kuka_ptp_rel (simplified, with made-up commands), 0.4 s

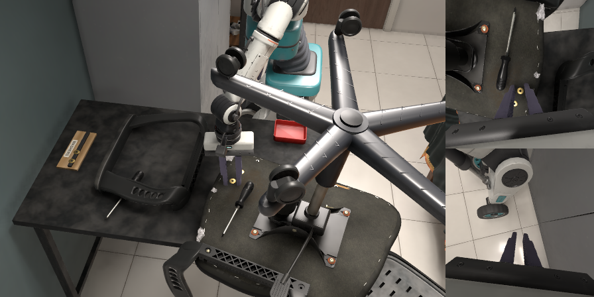R joints -6 61 -82 79 -63 -8 -103, 87 -365 449, 16 24 -96, 94 -34 8, 18. L joints 18 130 -83 102 132 -40 52, 86 651 843, -9 1 -100, 99 12 -9, 26. Torso joints 332. Base. Camera -18 1501 1845, 11 -69 -72, -98 -17 2

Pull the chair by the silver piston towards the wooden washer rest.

R: PTP_REL {A1 0.16, A2 0.04, A3 -0.22, A4 0.07, A5 0.27, A6 -0.07, A7 -0.17}
L: PTP_REL {A1 0.88, A2 2.44, A3 2.48, A4 0.46, A5 1.45, A6 -2.65, A7 0.93}
